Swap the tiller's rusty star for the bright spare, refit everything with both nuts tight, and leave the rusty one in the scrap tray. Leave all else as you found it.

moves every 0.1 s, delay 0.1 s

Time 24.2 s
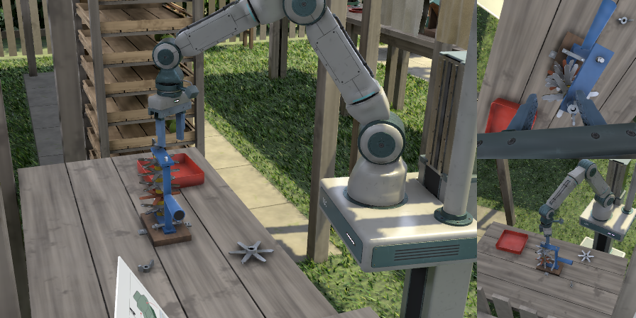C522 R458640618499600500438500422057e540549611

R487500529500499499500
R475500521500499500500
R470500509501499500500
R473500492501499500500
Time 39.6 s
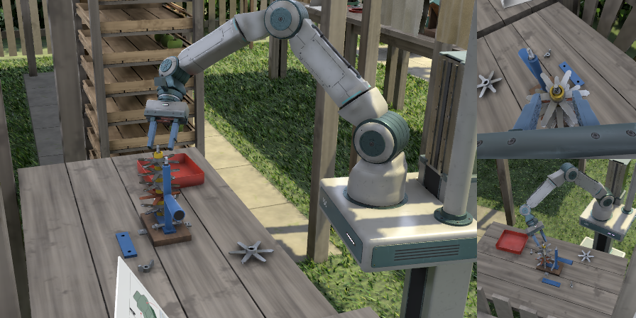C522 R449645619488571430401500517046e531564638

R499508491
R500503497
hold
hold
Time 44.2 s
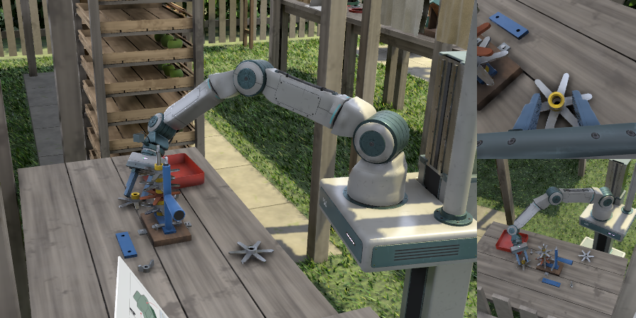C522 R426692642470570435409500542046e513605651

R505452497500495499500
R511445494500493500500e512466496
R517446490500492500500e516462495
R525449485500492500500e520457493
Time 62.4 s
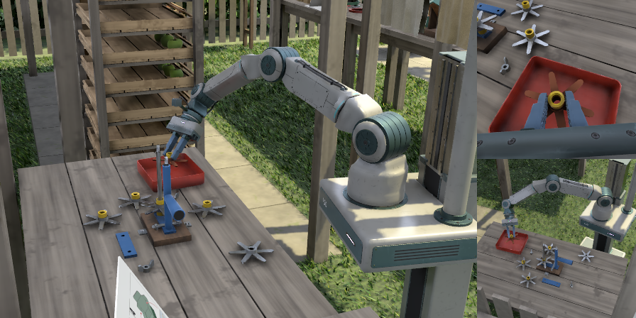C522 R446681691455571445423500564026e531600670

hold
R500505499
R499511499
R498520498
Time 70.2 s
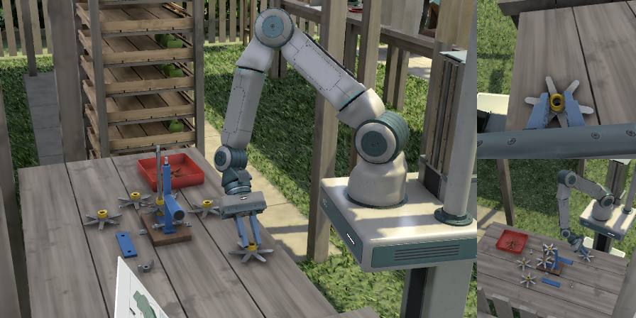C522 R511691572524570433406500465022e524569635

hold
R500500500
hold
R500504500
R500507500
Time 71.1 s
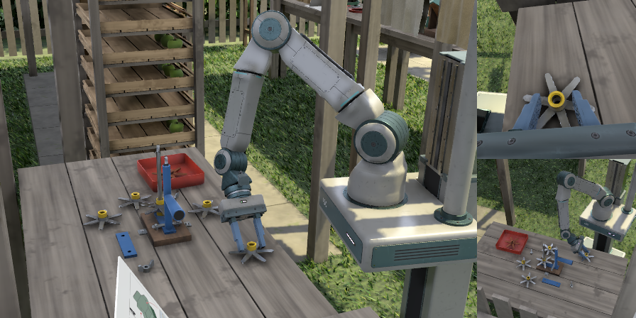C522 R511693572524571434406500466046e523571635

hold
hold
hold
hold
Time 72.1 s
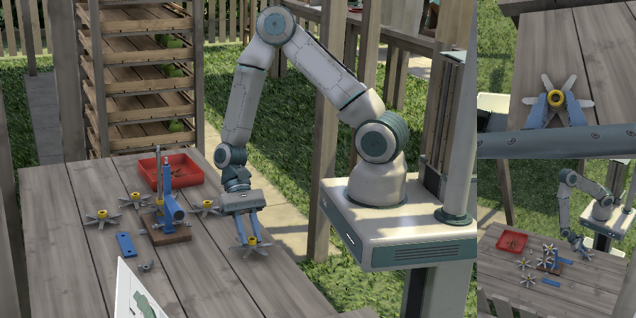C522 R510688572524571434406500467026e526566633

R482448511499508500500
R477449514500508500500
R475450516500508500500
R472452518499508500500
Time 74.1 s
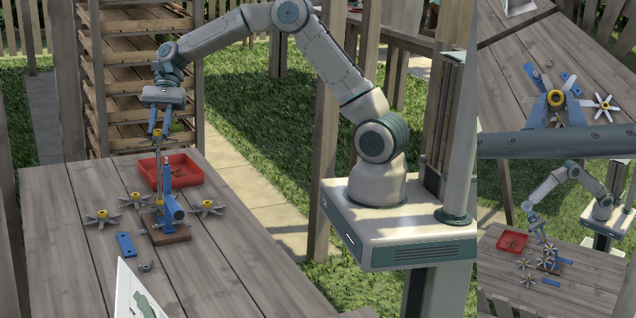C522 R449634614488571430401500517026e535560636

hold
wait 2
R501500501
R501501502
R501504502
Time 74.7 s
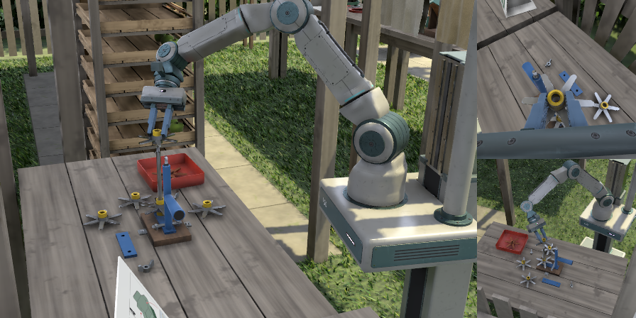C522 R448634615488571430401500517026e535560636

R500508501
R500514500
R500519500
R501523500
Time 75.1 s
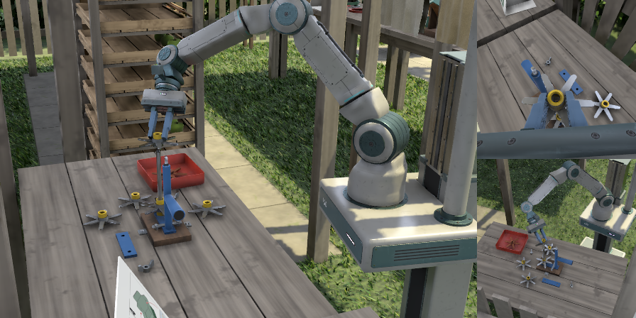C522 R449638615488571430401500517026e534561636

R500523500
R500523500
R500525500
R501531500
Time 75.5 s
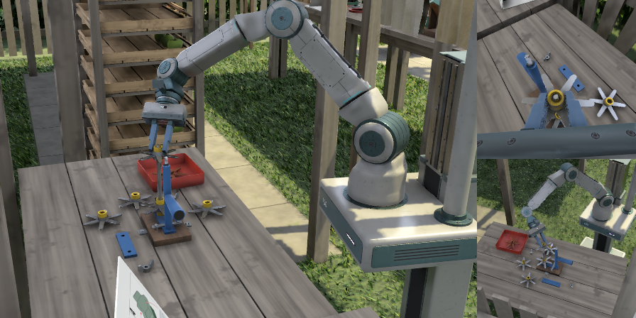C522 R449647615488571430401500517026e531564638

R501537500e490517511
R500540500
R500540500
R501537500
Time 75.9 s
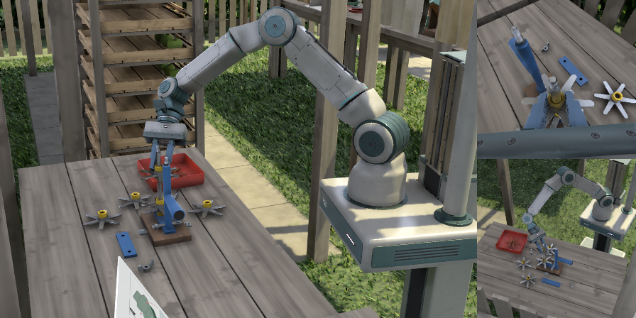C522 R449659615488571430401500517026e527570642

R501533500
R500523501
R500513500
R500505500
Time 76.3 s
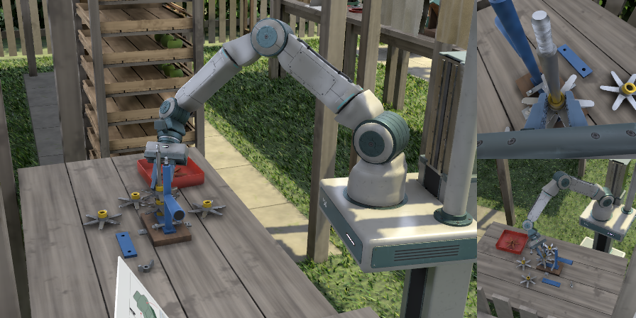C522 R449675615488571430401500517026e523577645

hold
hold
R500501500
R500500500500500500520
hold
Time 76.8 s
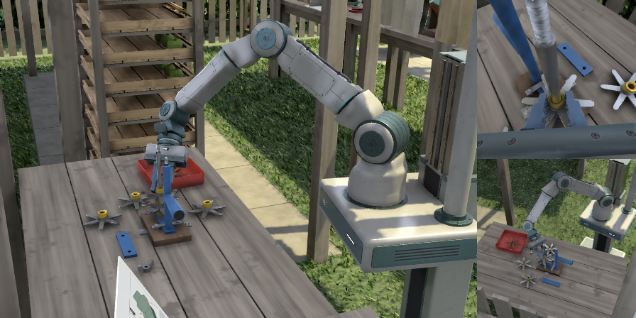C522 R449675615488571430401500517026e523578645

hold
hold
R501499501
R501494505
R502487512
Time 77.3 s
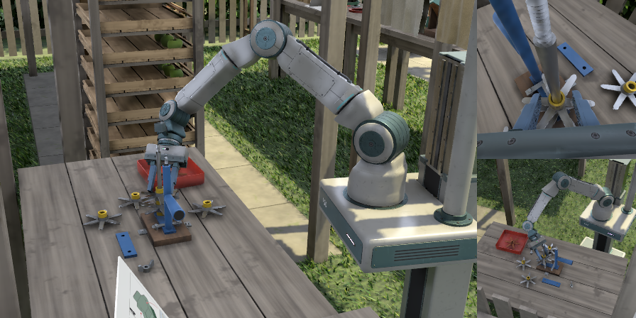C522 R449675615488571430401500517046e523578645

R500478522500502500500
R496473528500504500500
R484477524500505500500
R472487514500505500500
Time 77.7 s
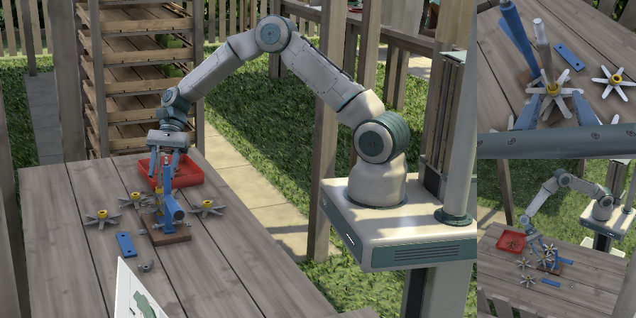C522 R448666624485571431402500521046e526575646

R460505503500506499500
R452517496500508500500
R451527490500509500500
R452532488500509500500
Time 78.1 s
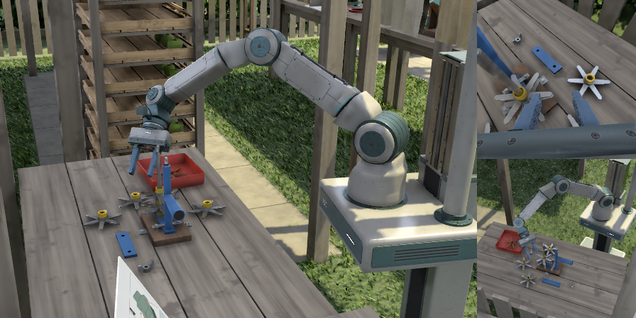C522 R434668626481571432404500528046e519583645

R456536487500508500500
R460536487500508501500
R471529489500506501500
R481520493500504501500
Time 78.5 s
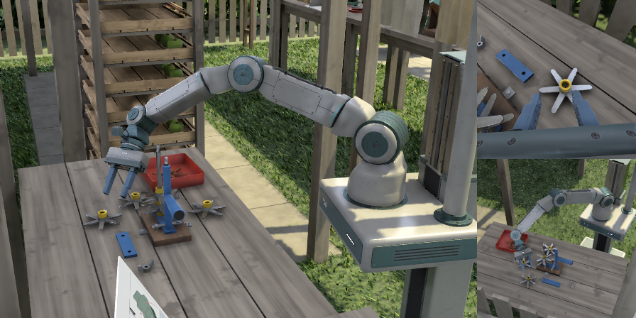C522 R415682620473571435408501539046e508600641

R491510498
hold
R500500500501501500500
hold
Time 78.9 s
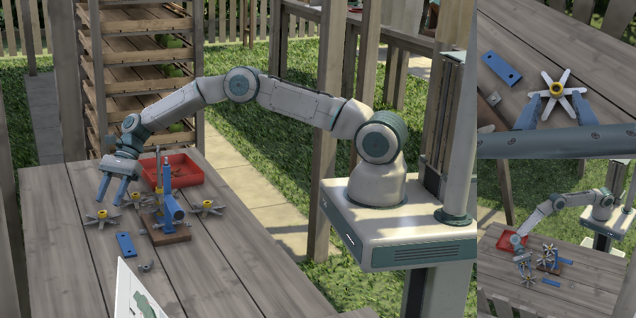C522 R411686619471570435409500541046e506607639

hold
hold
R498503497
R496508492
R494515486
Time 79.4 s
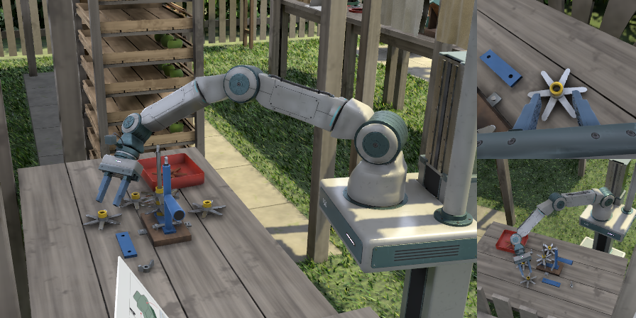C522 R411686619471571436409500542046e505606638

R494517484
R495514487
R496508493
hold
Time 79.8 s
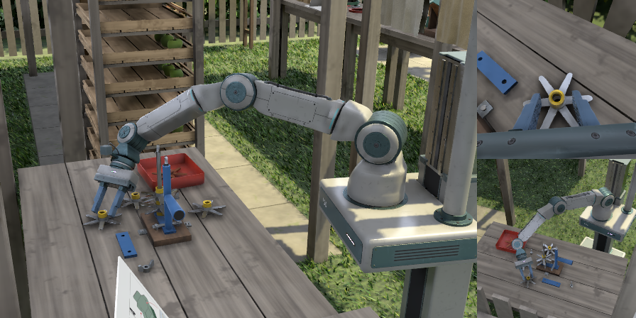C522 R409692614471571436409500542046e503611636

R500500499
hold
R500500500500500500471
hold
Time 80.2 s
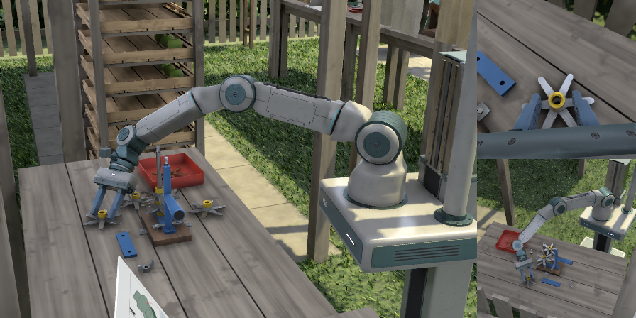C522 R408693613471571436409500542046e503612635

hold
hold
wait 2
R500494500
R500485500
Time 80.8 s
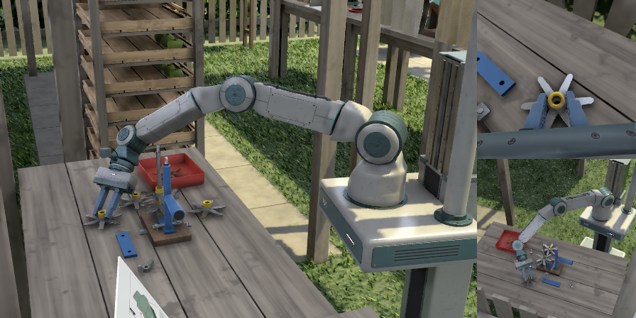C522 R408693613471571436409500542028e503612635

R500469499500498501500
R502457499500496501500
R504448500500495500500
R507444501499495500500
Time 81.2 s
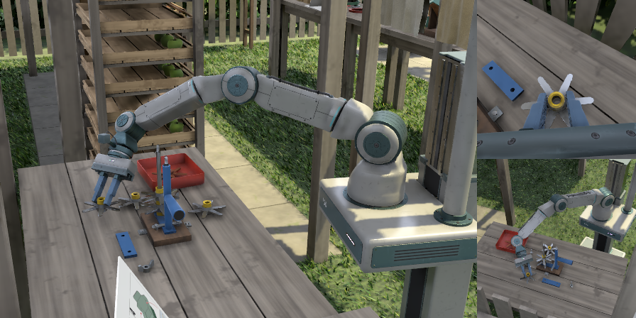C522 R409680613472571435408500539028e504606635

R511443500499495500500
R515444500500494500500
R520445501500494500500
R524447502500495500500
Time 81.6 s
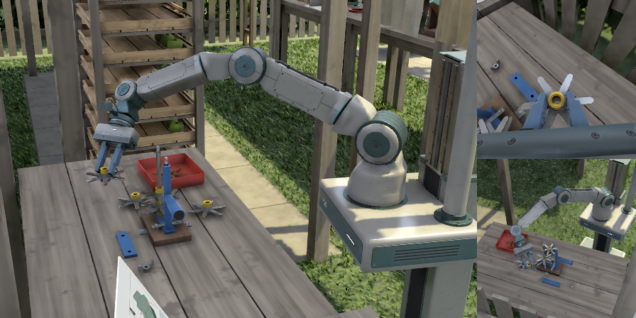C522 R414658613477571433405500532028e508593634

R530450502500495500500
R534454501500494500500e527460504
R541461502500494499500e531460505
R546469503499495499500e534461503
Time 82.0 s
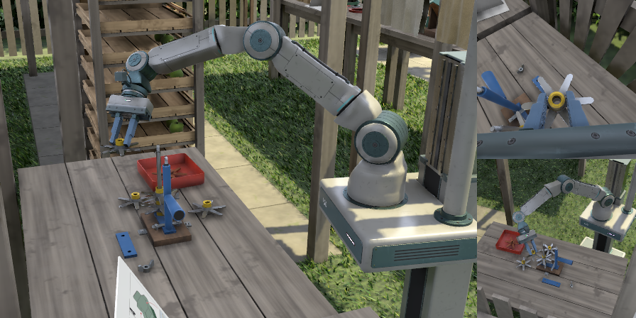C522 R426639613482571432403499525028e518577634

R549482502499495500500e535465501
R547494502500495500500
R535503502500496500500
R522506502500497499500
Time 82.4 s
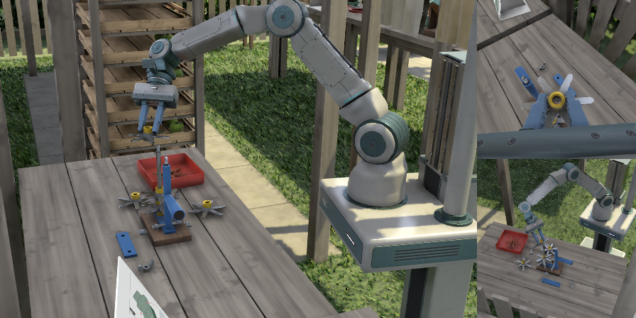C522 R445632614487571431402500519028e532562635

R510505500
hold
hold
R500500501
hold
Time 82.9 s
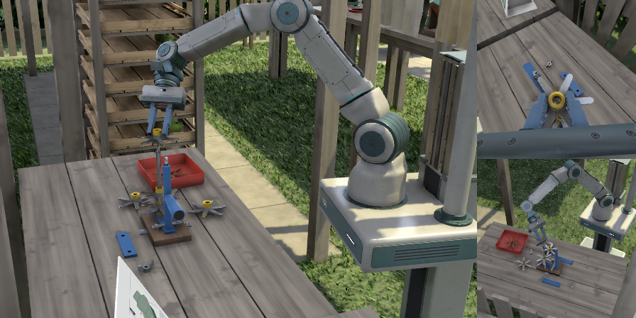C522 R449634614488571431401500517028e535560635

hold
R500505500
R500511500
R500517500
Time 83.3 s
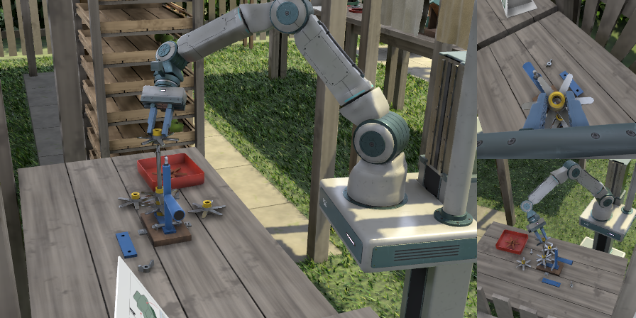C522 R449635614488571431401500517028e534560635

R500520500
R501522500
R500523500
R500523500
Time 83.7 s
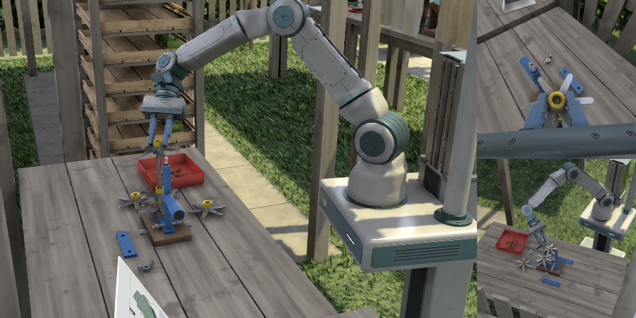C522 R449643614488571430401500517028e532562636

R500525500
R501530500
R501535500
R500536500
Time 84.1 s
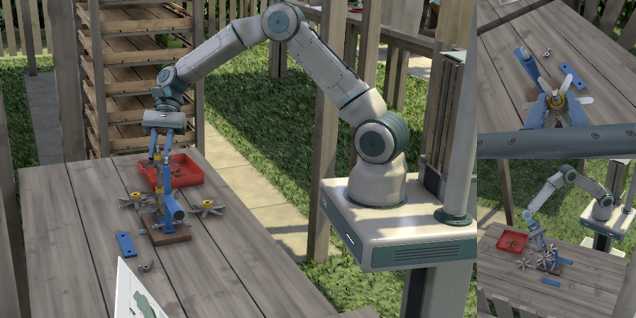C522 R448651614488571430401500517028e529566638

R500532500
R501522500
R501512500
R500505500
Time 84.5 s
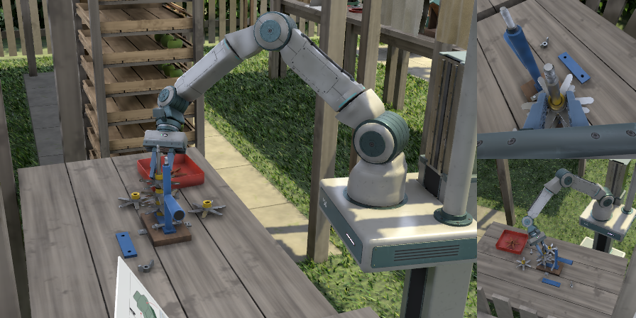C522 R448666614488571430401500517028e525572641

hold
R500501500500500500500
hold
hold
hold
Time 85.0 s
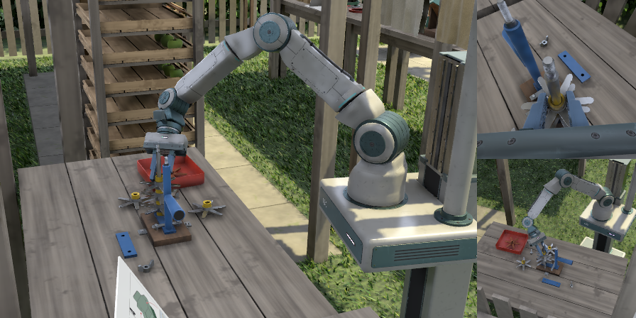C522 R449667615488571430401500517028e525573641

R500500500500500500518
hold
hold
hold
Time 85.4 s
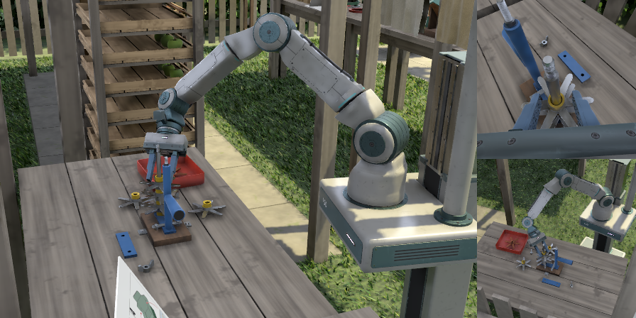C522 R449667615488571430401500517046e525573641

R500499501
R501495505
R502489510
R506483519
R512481525
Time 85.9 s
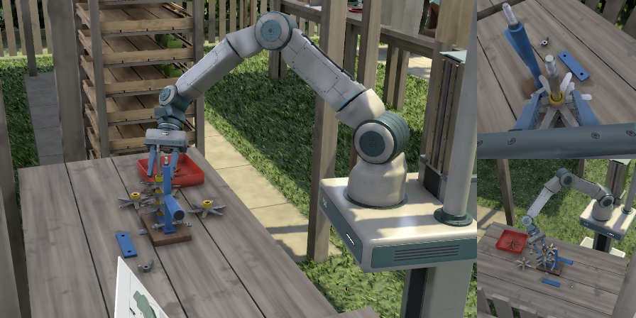C522 R449664617488571430401500517046e526572642

R522488528
R532500526e520490514
R538515524
R540525521
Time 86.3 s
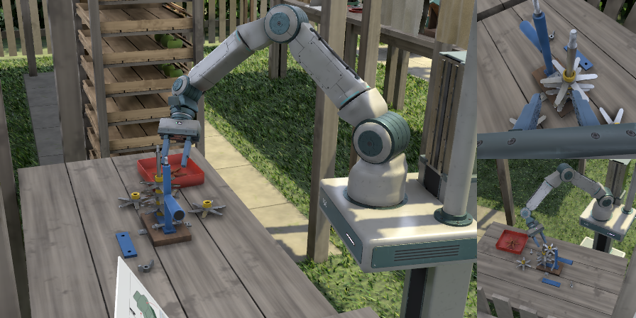C522 R459661628488571430401500517046e532568645

R538533517
R535537514
R531539512
R526539510
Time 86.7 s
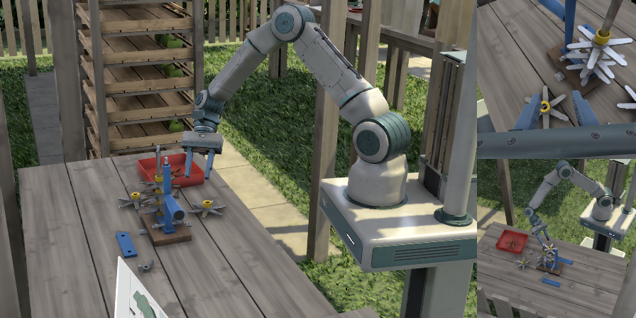C522 R474675635488571430401500517046e537569652

R518532506
R510522503
R504510501
R501503500
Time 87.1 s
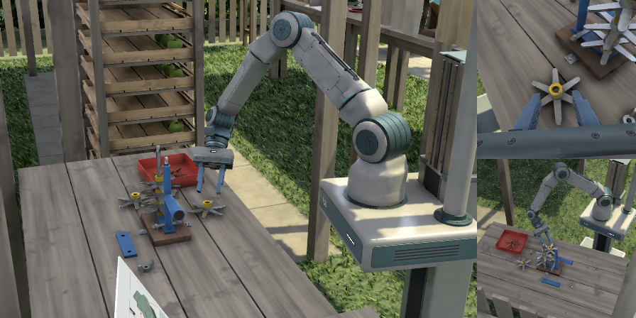C522 R480686637488571430401500517046e537574658

hold
hold
R499504496
R499509491
R498514485
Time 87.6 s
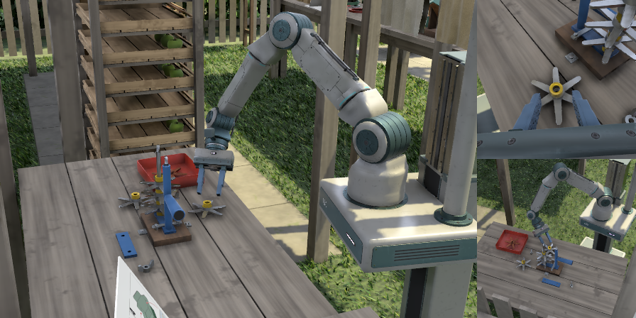C522 R480687636488571430401500517046e536575658

R498516483
R498513487
R498508492
R499503497
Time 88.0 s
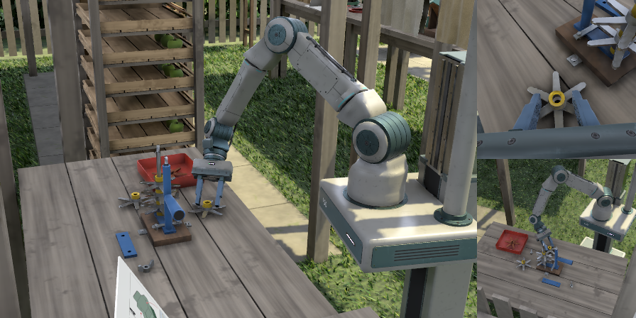C522 R479693630488571430401500517046e533578658

R500501499
hold
R500500500500500500471
R500500500
hold
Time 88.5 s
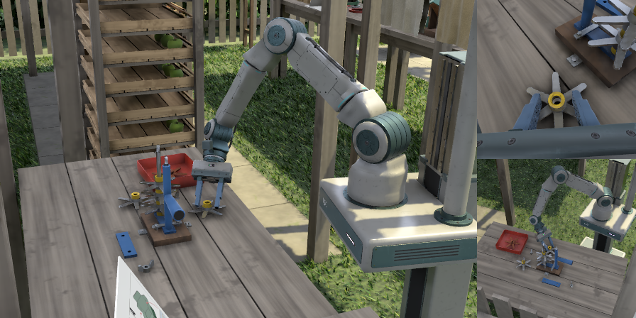C522 R479693630488571430401500517044e533578658

hold
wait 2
R500493500
R500485500
R500470500
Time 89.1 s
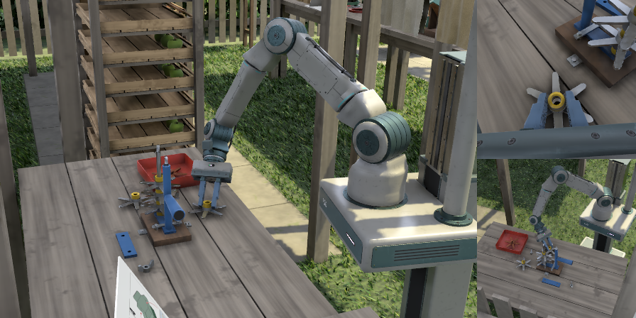C522 R479693630488571430401500517027e533578657

R500458500
R498447500e520468484
R497444498
R496443498
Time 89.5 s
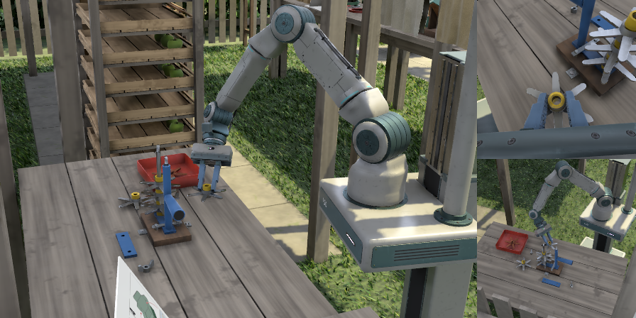C522 R479678630488571431401500517027e538568652

R494443496
R490443495
R487444493
R481447491
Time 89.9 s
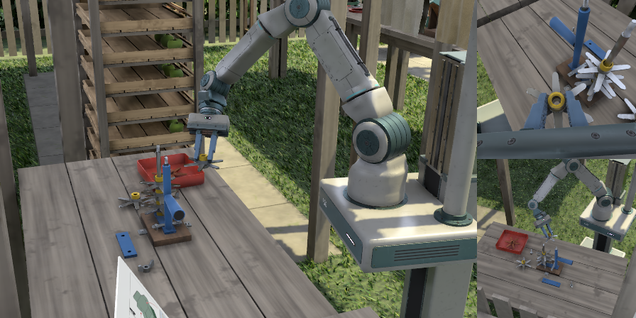C522 R477655628488571431401500517027e546556643

R475452487
R466462483
R459473479
R455487478
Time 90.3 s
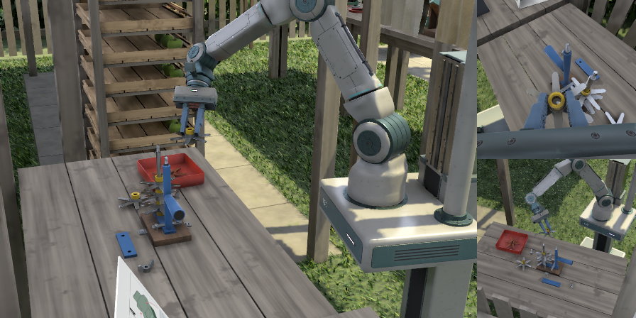C522 R467635624488571431401500517027e546553637

R458498479
R469505484
R481507490
R492504496
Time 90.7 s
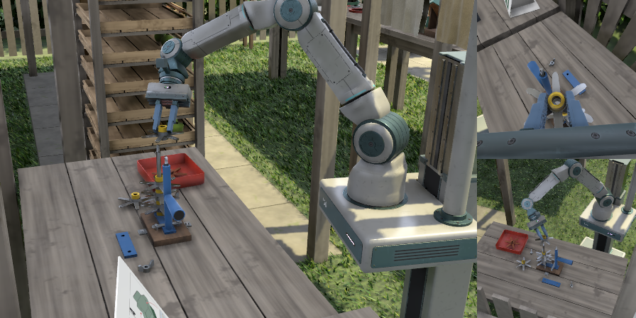C522 R451633615489571430401501516027e536558635

hold
hold
hold
R500500500
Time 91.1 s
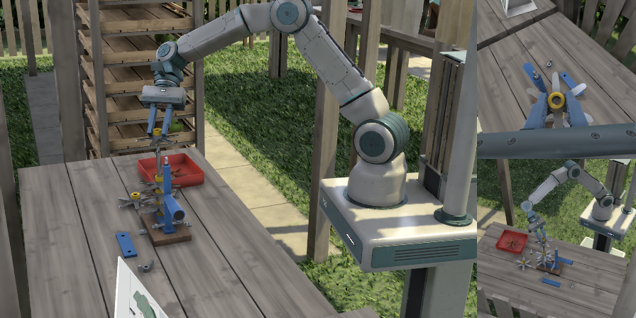C522 R449634614488571430401500517027e535560635

R500501500
R500505500e499502505
R500511500
R500517501
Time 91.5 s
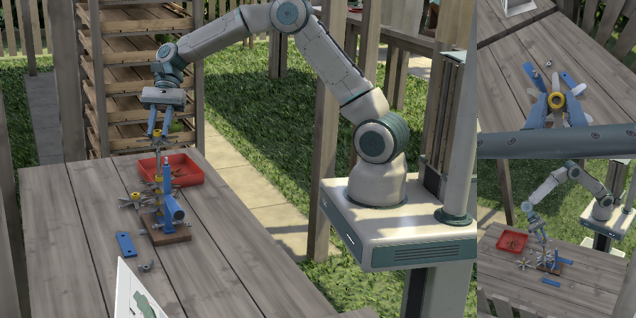C522 R448635614488571430401500517027e535560636

R500521500
R500522500
R500522500
R500523500
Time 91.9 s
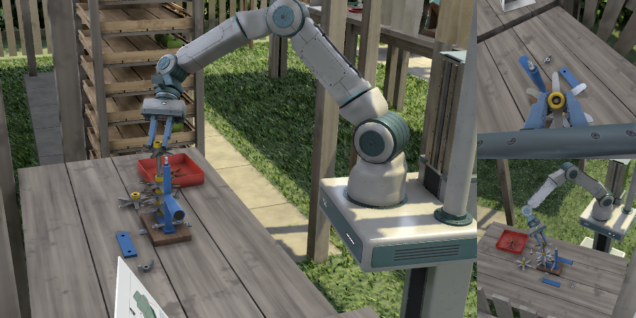C522 R448644615488571430401500517027e532563638

R500525500
R500527500
R501526500
R500519500
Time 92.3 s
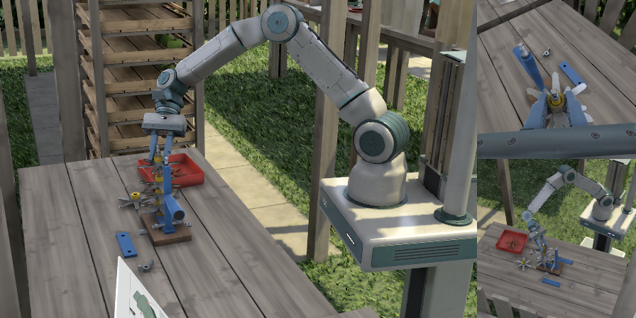C522 R448654614488571430401500517027e529567639

R501511500
R500505500
hold
hold
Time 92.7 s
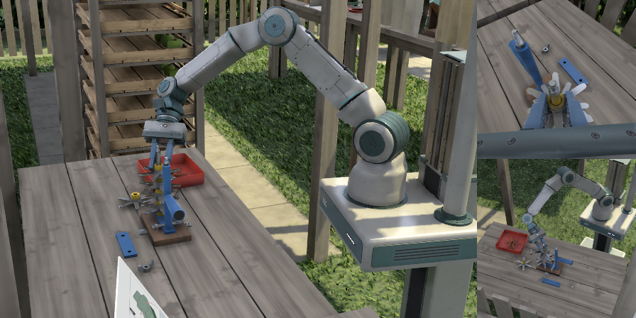C522 R448659614488571430401500517027e528569641

R500501500500500500519
hold
hold
hold
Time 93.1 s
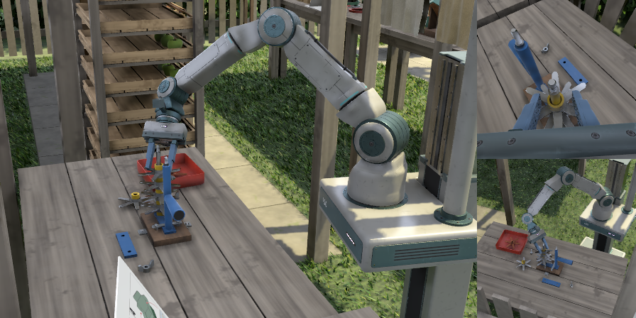C522 R448659614488571430401500517046e528569641

R501497503
R502491508
R501486517500501500500
R499482526500503500500
R491488535500505500500
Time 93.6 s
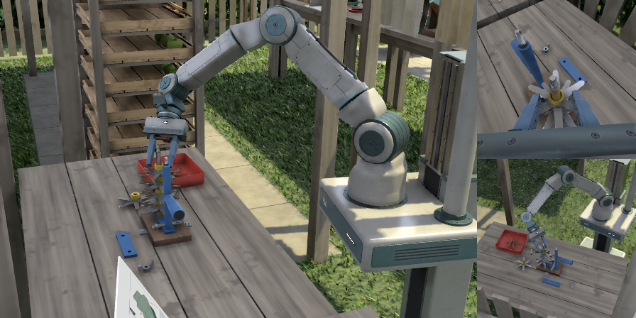C522 R449656618488571430401500517046e529568641

R482501541500506500500
R474517542500507500500
R470528539500507500500
R471536535500508500500
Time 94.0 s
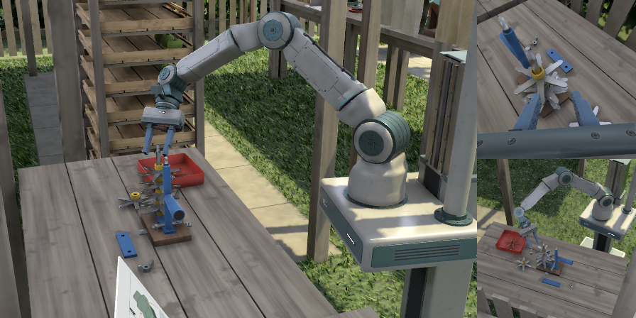C522 R443655633482571431403500525046e527574646

R473542530500508500500
R477547523500508500500
R483550517500508500500
R489545510500507501500
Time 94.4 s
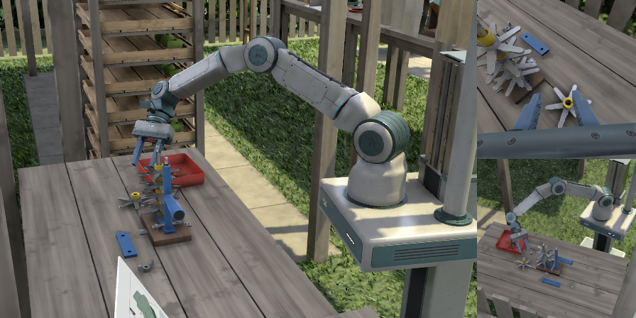C522 R432671646476571433406501535046e519592652

R494534505501505501500
R498519502501503501500
R500508500
hold
